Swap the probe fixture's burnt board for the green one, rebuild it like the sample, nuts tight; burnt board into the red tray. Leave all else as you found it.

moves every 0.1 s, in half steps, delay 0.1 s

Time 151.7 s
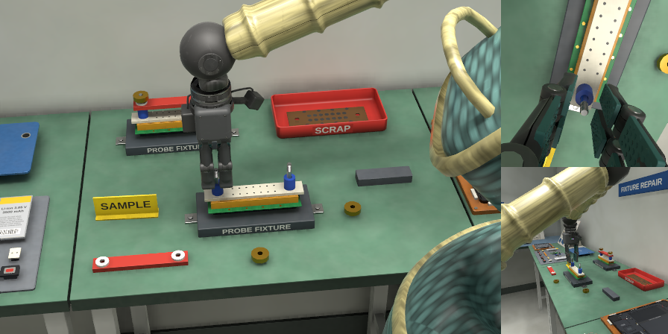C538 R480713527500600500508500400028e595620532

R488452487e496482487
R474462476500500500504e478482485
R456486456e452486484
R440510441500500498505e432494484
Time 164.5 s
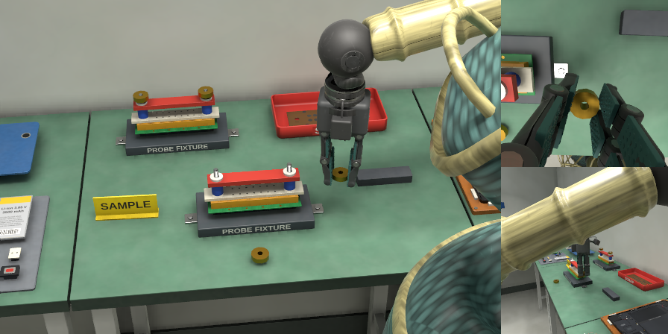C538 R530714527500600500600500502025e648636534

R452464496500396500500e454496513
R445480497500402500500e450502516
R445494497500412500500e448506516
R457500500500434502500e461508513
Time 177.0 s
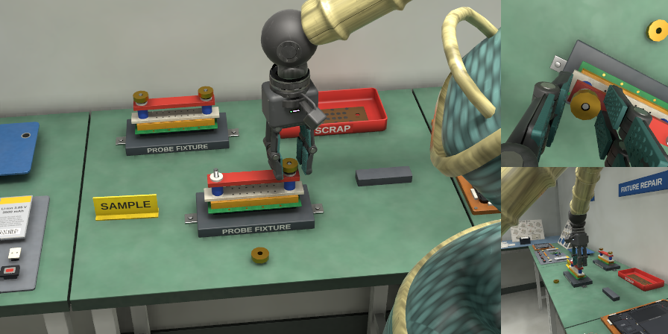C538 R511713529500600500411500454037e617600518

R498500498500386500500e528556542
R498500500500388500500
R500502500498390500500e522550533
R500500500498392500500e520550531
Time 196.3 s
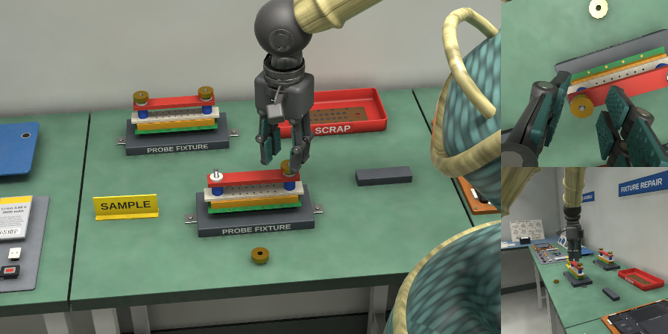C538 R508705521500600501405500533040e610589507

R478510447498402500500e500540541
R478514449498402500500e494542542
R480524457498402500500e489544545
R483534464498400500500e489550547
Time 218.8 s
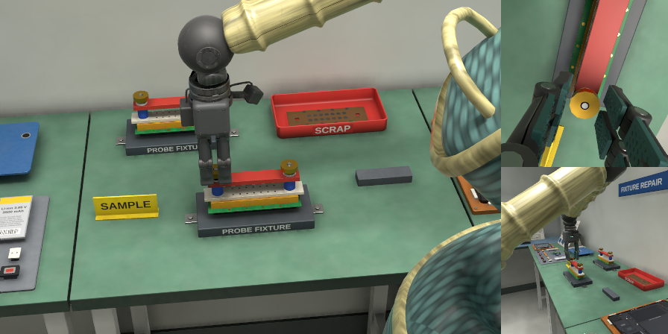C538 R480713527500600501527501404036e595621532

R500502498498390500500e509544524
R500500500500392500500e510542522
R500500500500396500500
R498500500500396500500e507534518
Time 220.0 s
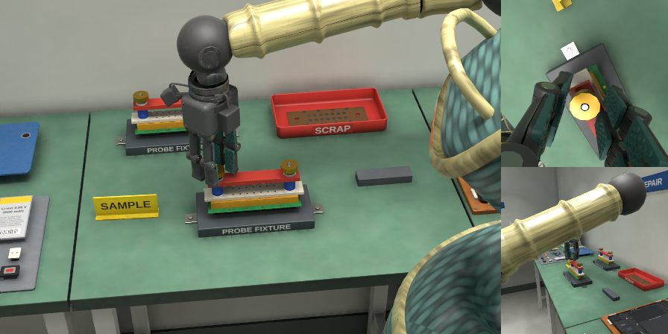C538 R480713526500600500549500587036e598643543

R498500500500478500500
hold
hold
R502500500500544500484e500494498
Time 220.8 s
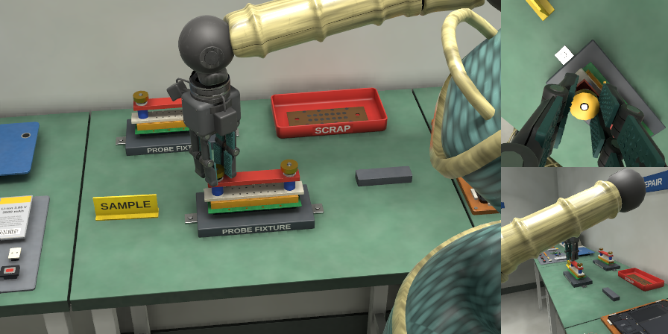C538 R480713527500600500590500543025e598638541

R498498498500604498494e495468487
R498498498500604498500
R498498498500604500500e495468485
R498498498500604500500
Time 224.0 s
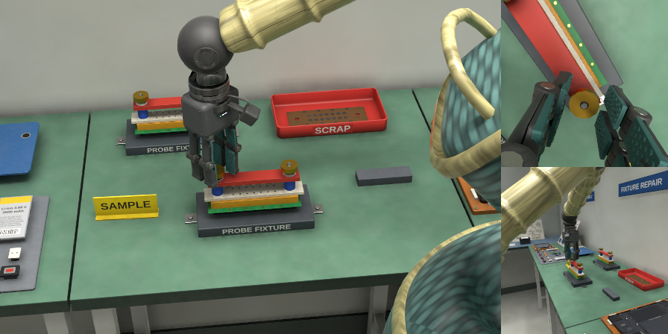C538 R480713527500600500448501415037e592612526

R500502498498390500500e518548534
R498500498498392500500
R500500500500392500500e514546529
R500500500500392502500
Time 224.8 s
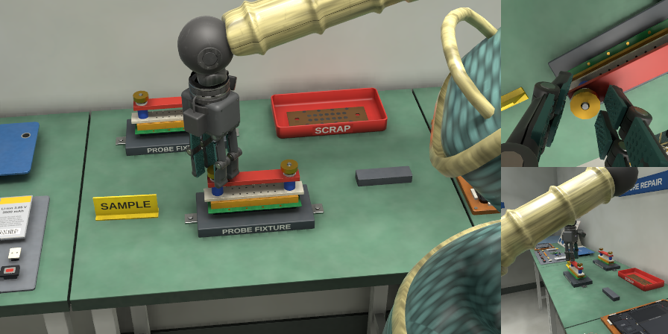C538 R480713526500600500588500453037e597630538

R502500500500396500500e507536516
R498498500500396500500
R498500500500396500500e503534515
R500500500498396500500
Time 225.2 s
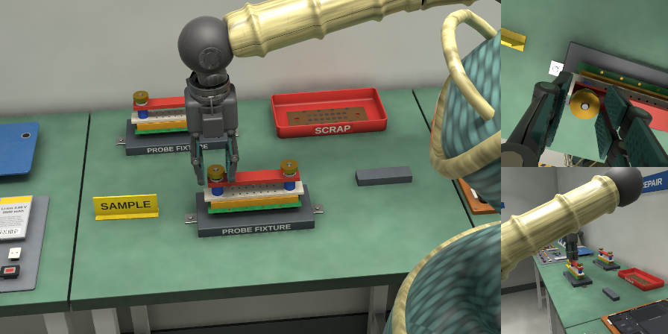C538 R480713527500600501596500529037e598637541

R500502500498396500500e504532513
R500500500500398500500
R500500498500404500500e502528511
R498498498500440500500
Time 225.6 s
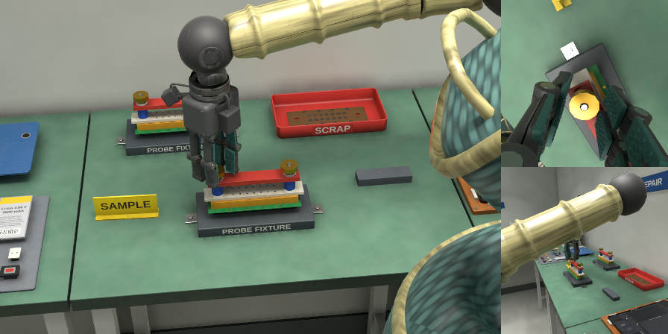C538 R480713527500600500550500587037e598643543

R500502500500478500500
hold
hold
R498498498500516500482
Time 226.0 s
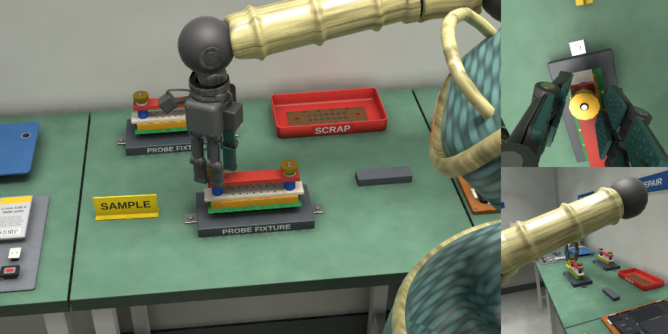C538 R480713527500600500541500591037e598644544

R498498498500536500500
R500498500500564500500e499484494
R500500498500588500500
R500500498500602500500e498478491
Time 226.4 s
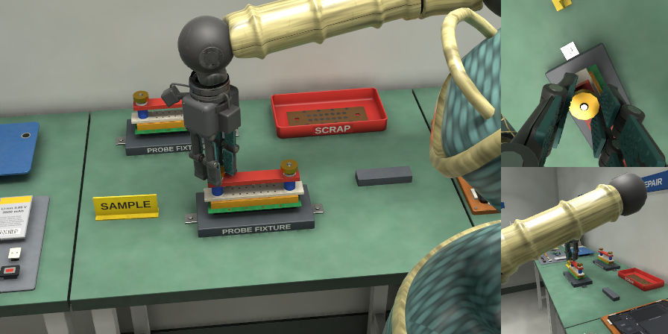C538 R480713527500600500577500564027e598640542

R500500498500604500500
R500500498500602500490e496470487
R498500498500602500500e496470487
R498500498500604500500
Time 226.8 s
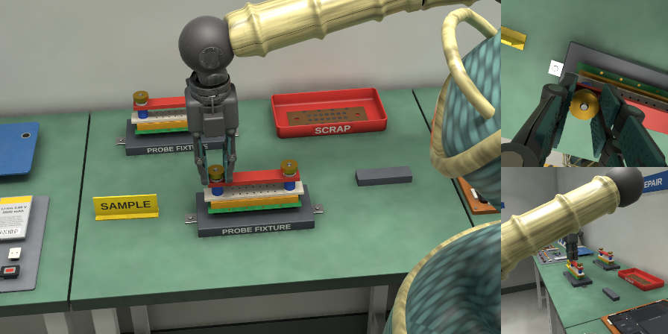C538 R480713527500600500600500492027e598634540

R498500498500606500500e493466484
R498500498500606498500e493470484
R498500498500608498500
R498500498500608500500e490462480
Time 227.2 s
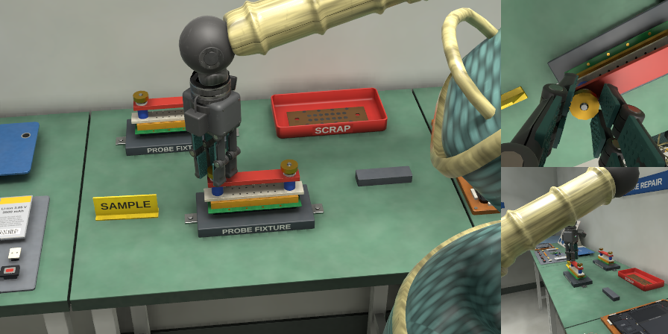C538 R480713527500600500564500423027e596626536

R498500498500608498500
R498500500500608498500e487460475
R498500500500608500500
R498500500500608500500e486458471
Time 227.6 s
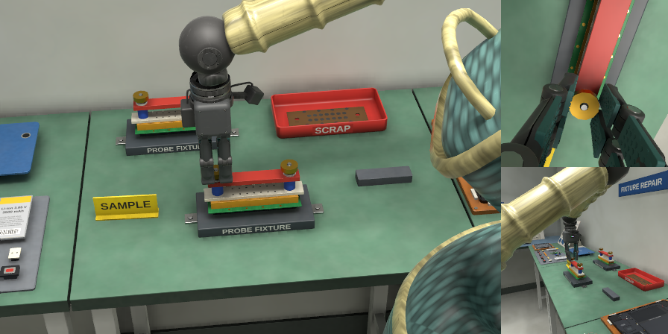C538 R480713527500600500488500401027e594618530

R498500500500608498500e482456470
R498500500500610498500e480454465
R498500500500612498500e477450461
R498500500500612498500e474450456
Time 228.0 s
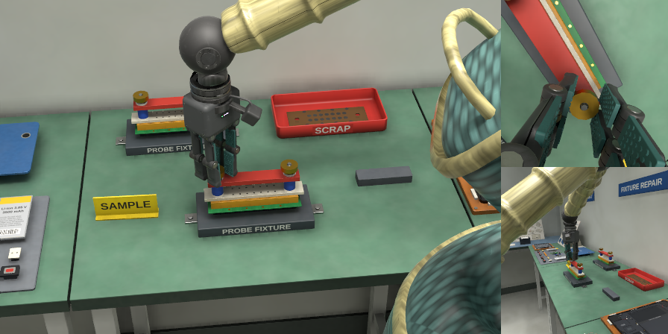C538 R480713526500600500419500442026e590608523

R500500500500614498500e471448451
R500500500502616498500e466446446
R500500500502618498500
R500500500500620498500e456446434
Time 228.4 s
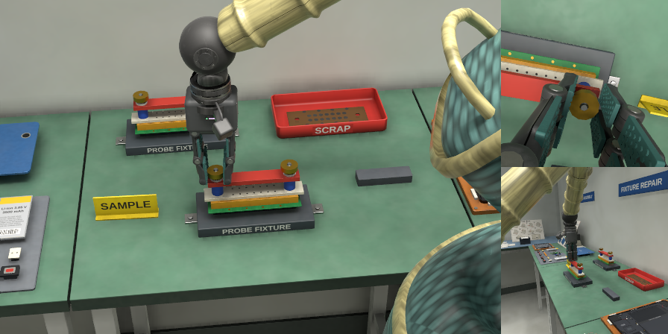C538 R480714527500600500403500524026e583596512

R500498500500612498500
R500498500500584498500e469468451
R500500500500496500500
hold
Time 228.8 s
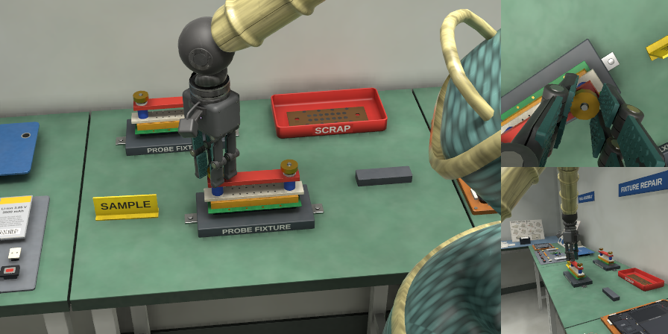C538 R480714527500600500424500565025e578591504

hold
hold
R500500500500498500504
R500500500500498500515
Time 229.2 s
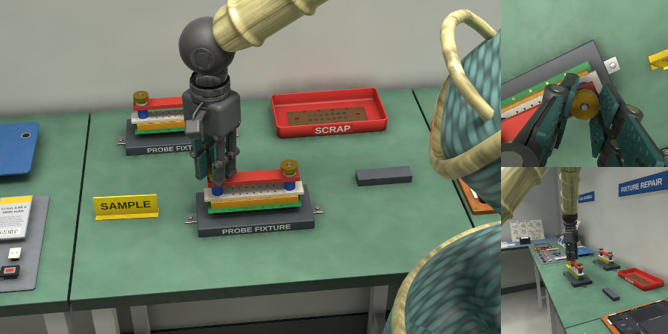C538 R480714527500600500420500560024e579592505

hold
R500498498
hold
hold
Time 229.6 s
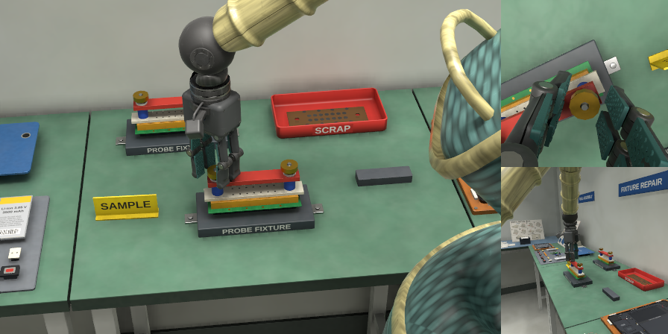C538 R480713526500600500420500560040e579592505

hold
R498490500
R500476500
R502452498502500500500
R507434497502500500515e528476483
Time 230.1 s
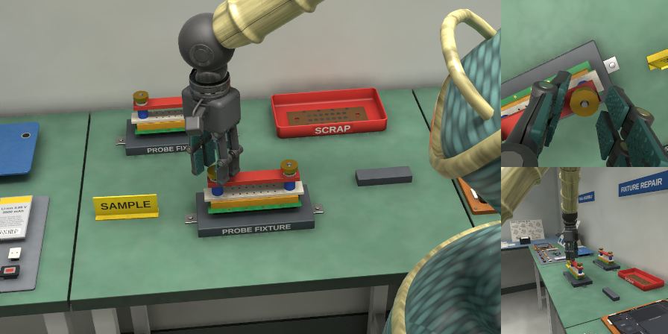C538 R480710527500600500420500560040e581589503

R520422490e545472480
R536420485500500500522e556468476
R540426482e558470475
R538438483498500498504e551476478
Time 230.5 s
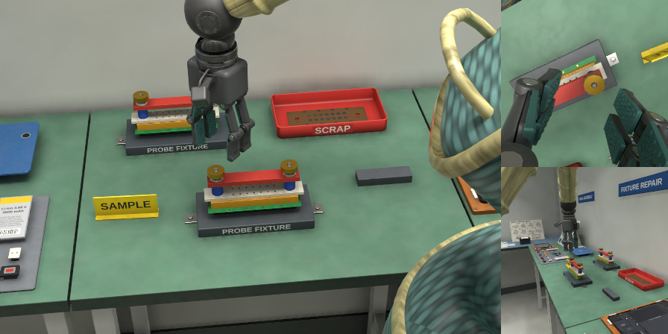C538 R486693524499600501420499560066e593583498

R527458489498500498500e534484484
R515474495e522490490
R507488495e509496496
hold
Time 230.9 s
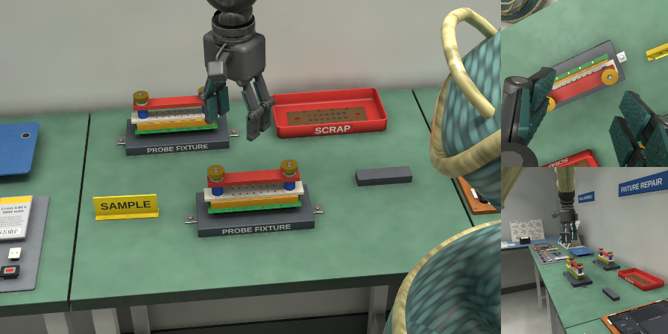C538 R491685522500600500420500560069e598580496

R500500500
hold
hold
hold
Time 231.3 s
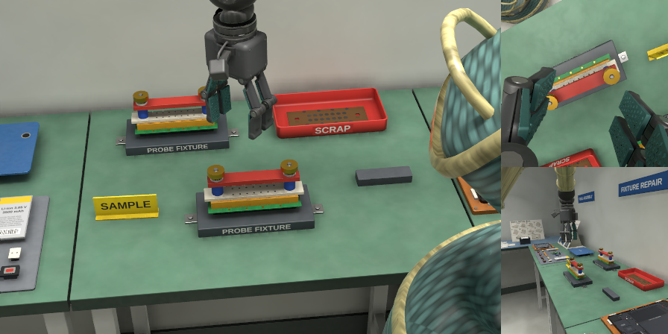C538 R491685522500600500420500560069e598580496

hold
hold
hold
hold
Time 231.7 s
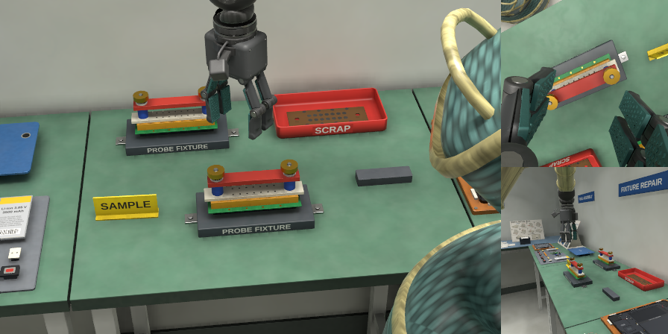C538 R491685522500600500420500560069e598580496

hold
hold
hold
hold
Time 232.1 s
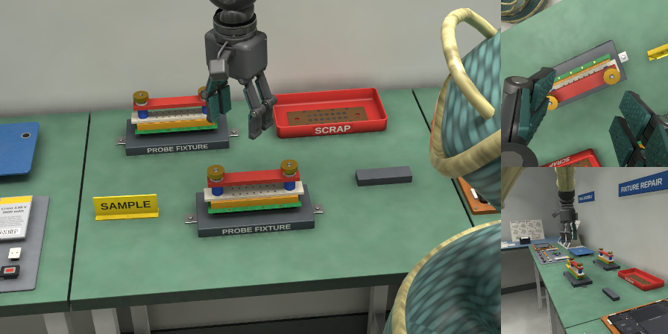C538 R491685522500600500420500560069e598580496

done
